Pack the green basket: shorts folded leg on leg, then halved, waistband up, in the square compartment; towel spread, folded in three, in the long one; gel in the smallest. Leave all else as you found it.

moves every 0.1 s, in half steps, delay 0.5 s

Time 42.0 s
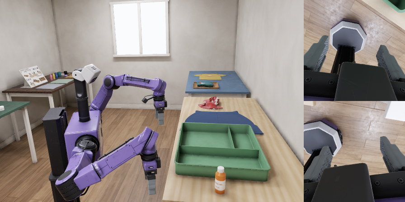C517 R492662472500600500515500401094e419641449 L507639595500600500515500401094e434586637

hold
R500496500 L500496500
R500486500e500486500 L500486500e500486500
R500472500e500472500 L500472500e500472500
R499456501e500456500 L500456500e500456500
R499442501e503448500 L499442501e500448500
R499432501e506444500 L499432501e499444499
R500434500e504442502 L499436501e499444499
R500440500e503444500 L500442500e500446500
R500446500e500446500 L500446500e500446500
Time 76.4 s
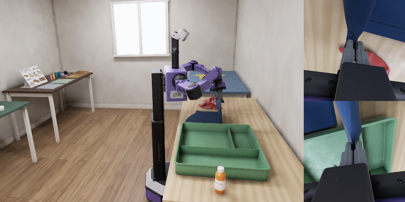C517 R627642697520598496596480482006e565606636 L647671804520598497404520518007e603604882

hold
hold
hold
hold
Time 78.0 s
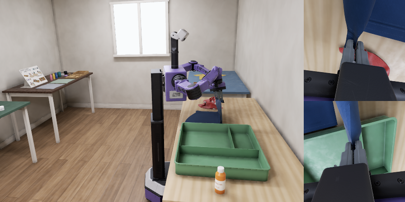C517 R627642697520598496596480481006e564606636 L647671804520598496404520519007e603604882

R532500506e532506508 L525500507500498500500 B488500495
R536500507 L528500510 B488500495
R539500507499498499500 L529500511500498500500 B487500494
R541498509 L532498511500498500500 B486500493
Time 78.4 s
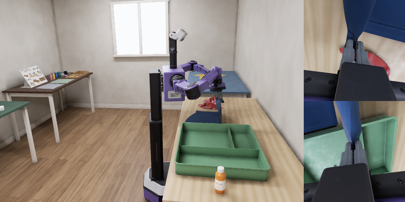C517 R626642697519598496596480481006e563606636 L647671803520598496404520519007e601604880

R542498507499496499500 L534498510500496500500e506510495 B484500493
R544498509501496499500 L534498510e504506496 B484500493
R546498509501496499500 L533500513501496499500e504508496 B484500493
R549498512 L536500513 B483500492
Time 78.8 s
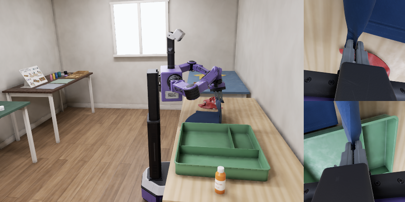C517 R626642696519598496596480481006e562607637 L647671803519598496404520519007e599604879

R551498511500496500500 L539500513501496499500 B483500492
R551498511 L539500513 B482500492
R551498511499496499500 L538498514499496499500 B482500492
R553500511 L539500516500496500500 B481500492
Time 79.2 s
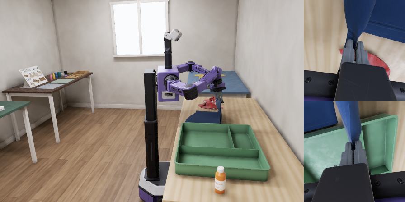C517 R626642696519598495596480481006e560607639 L647671802519598496404520520007e596605877

R555498512499496499500 L539498516 B482500492
R555498512e544508525 L542500516500496500500 B481500492
R556498511501496499500 L542500516500496500500 B481500491
R555500512501496499500 L542500516499496499500e507508490 B481500491
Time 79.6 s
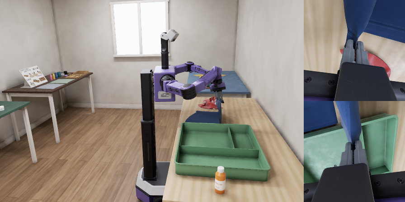C517 R626642696519598496596481480006e557607641 L648671802520598497404520520007e592605874

R553500514501496499500 L540498514499496499500e506512492 B482500491
R555500512499496499500 L540500514500496500500 B482500492
R556500514499496499500 L540500517500496500500 B482500492
R555498512499496499500 L539500516501496499500 B482500492
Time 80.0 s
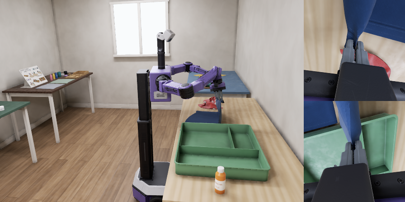C517 R626641696519598495596480480006e554607644 L648671802519598496404520520007e588605871

R552498512500496500500 L537498517501496499500 B482500492
R549498512500496500500 L536498516501496499500 B482500492
R549498512501496499500 L536498516500496500500 B483500492
R549498512500496497500 L535500514500496500500 B484500493
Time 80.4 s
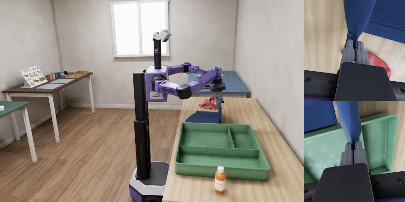C517 R626642695519598495596480480006e551608648 L648671802519598496404520520007e584607868

R549498512e534508531 L535500514500496500500 B485500493
R546500512499496499500 L533500516500496500500 B485500494
R542500513 L530500515 B486500494
R539500510500496500500 L528500515500496497500 B487500494
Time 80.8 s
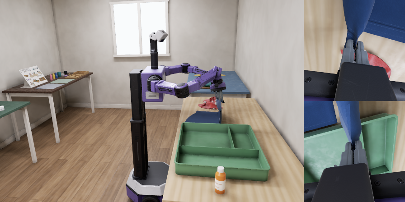C517 R626642695519598495596481480006e548608653 L648671802520598496404520520007e581607865

R538498511 L526498514 B488500494
R536500510 L525500512501496499500e505512490 B488500495
R534500510499498499500 L524500511e505508487 B489500496
R529498508499498499500 L521500511500498500500e505508490 B490500496
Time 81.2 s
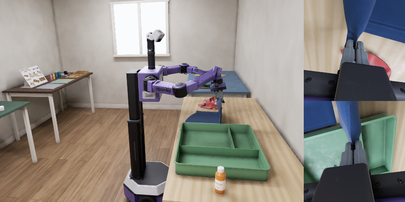C517 R627642695520598495596480481006e545609658 L648671802519598496404520520007e578607862

R527498508499496499500 L518498511500498500500 B492500496
R524498508 L518498511 B492500496
R521500508 L514500509500498500500 B493500497
R517500506 L511500509500498500500 B494500498
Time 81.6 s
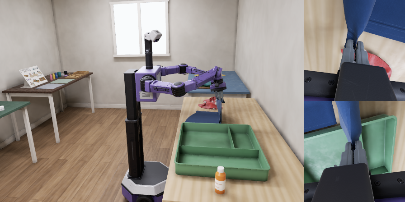C517 R627642696519598496596480481006e543608664 L649671802520598496404520520007e575607859

R514498506501498499500 L508498509 B496500499
R511498506 L507500507500498500500 B497500499
R510498505 L505500506
R507500505
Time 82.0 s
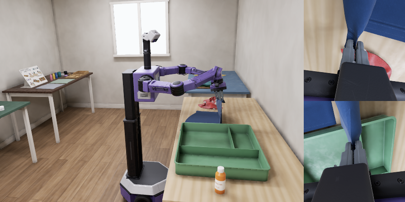C517 R628642696519598495596480481006e542608668 L649671803520598496404520520007e573608857

L500500506
hold
R499498501
hold
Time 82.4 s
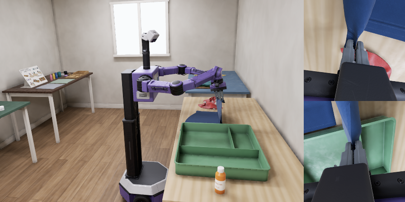C517 R628642697520598496596480482006e541608670 L649671803520598496404520519007e572609856

hold
hold
hold
hold
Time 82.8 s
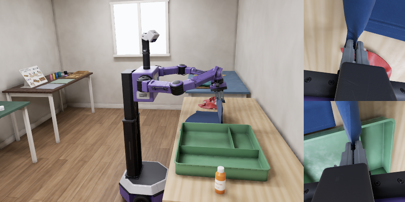C517 R629642697520598496596480482006e541608671 L649672804520598496404520519007e571609857

hold
hold
hold
hold
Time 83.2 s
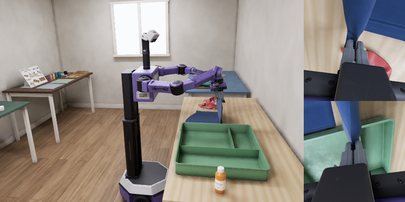C517 R629642697520598496596480482006e541608671 L649671804520598496404520519007e571609857

hold
hold
hold
hold
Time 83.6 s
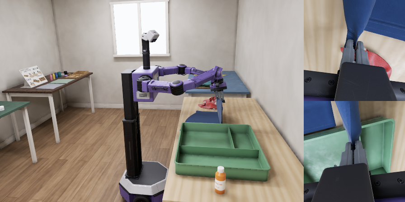C517 R629642697520598496596480482006e541608671 L649671804520598496404520519007e571609857

hold
hold
R484500504500500497500 L490496501500500497500
R464502508500500494500 L480496502499500493500
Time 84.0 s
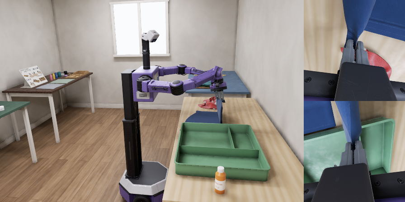C517 R629642697520598496596480482006e541608671 L649672804520598496404520519007e571609857

R440512512499500490500 L466500504499500490500
R420522514498500489500 L456508508498498489500
R412532516498500489500 L451516509498498489500
R412540516498500489500 L451520509498500489500
R414544516498500489500e441532448 L453522508498500489500
R419546515498500489500e441536454 L456524508498500489500
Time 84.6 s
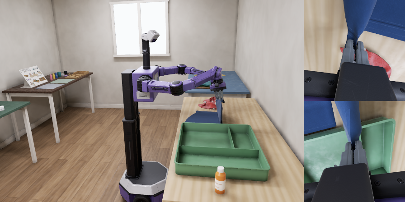C517 R627642698521598496596479482006e540608669 L648671804521598496404521519007e571608858

R423548514498500489500 L457524507496500487500e474512543
R426548514498500489500 L459524508498500489500e474516540
R429550514498500489500e448518467 L459526508499500487500
R433548513498500489500e447514469 L461524508499500487500
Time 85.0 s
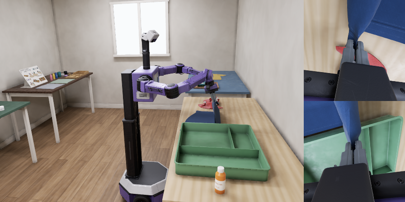C517 R614646700528596494594471482006e530610658 L640673806528596495406528518007e567608867

R434550511500500489500 L463526507498500486500
R434552511500500489500 L464526506496500487500e473516530
R437554512498500489500 L466528507498500489500
R440554512498500489500 L467528506498500489490
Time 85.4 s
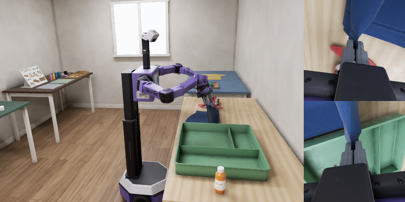C517 R601654703535593493592464482006e521616651 L633677807535594493408535517007e562609874

R443556512498500489500 L467530506498500489500
R443558512498500489500 L467530506498500489500
R442560510498500489500 L467530506496500487500
R442562510498500489500 L469532507498500486500
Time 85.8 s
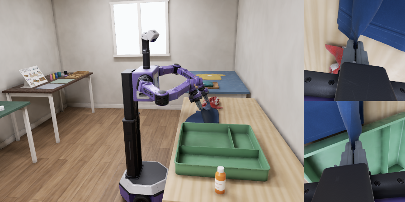C517 R590663705542591492589458483006e512619646 L627682808542590492411543517006e558611879

R444564510498500489500 L470534506498500486500
R447566511498500486500 L470534506499500487500
R449568509498500486500e469530499 L472536504498500489500
R450572508498498486490e469534502 L473538506498500489500
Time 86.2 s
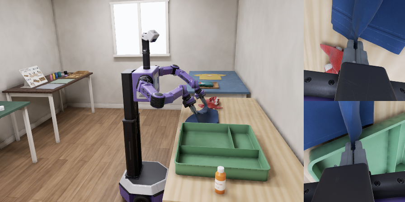C517 R581671707547588491586452483006e505621643 L622686809547588491414548516005e554614883

R454576507498500489500 L474540505496500487500
R459576508498500489500 L477540505498500486500
R469568507499500490500 L481536503498500489500
R479554503498500491500 L489528502499500490500
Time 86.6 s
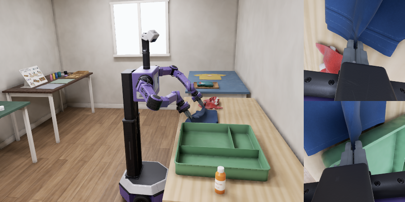C517 R572681709553584490583446484006e500625642 L617691810554584490418555516005e551616886

R489534500 L494516503
R494516500
hold
hold
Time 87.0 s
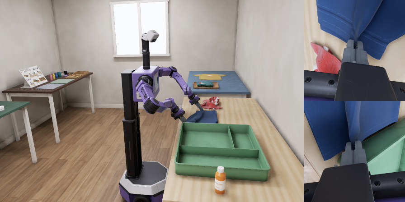C517 R563695710560579489578439485005e495631643 L612699811560579488422561515005e549619887

L500500500
hold
hold
hold
